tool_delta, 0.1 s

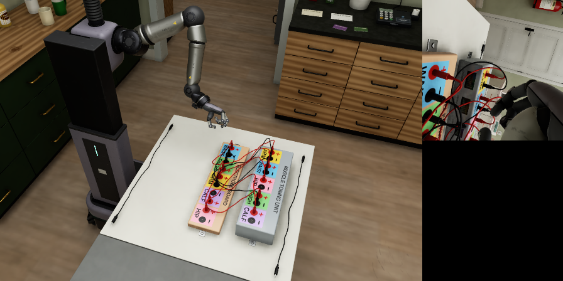R 39 1042 1150, 10 63 -77, 99 -9 6, 10, tips 14 23 90, 14 56 91, 5 37 62, -8 34 56. Base. Camera 1185, 0 69 72, 100 -1 0

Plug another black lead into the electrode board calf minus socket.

R523461489503524507501t500500501i500500500m500499500r500500500 B500500500
